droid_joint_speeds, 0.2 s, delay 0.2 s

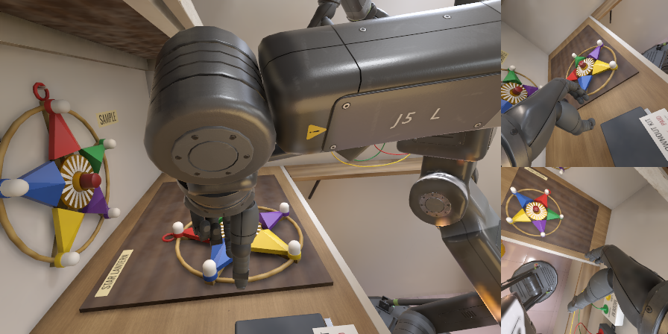R joints 125 -10 -70 76 -72 104 -119, 269 155 1272, -33 -24 -91, 78 48 -40, 96, tips 15 -12 123, 21 106 124, 4 106 125, -13 107 122, -28 104 102. L joints 83 129 -90 80 133 -83 -90, 83 664 1003, 0 1 -100, -80 60 0, 40, tips 15 -19 125, 23 -74 126, 6 -74 126, -10 -41 66, -21 -39 59. Torso joints 323. Base. Camera -117 823 1211, 69 -65 -31, -69 -72 -4

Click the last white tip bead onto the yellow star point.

done
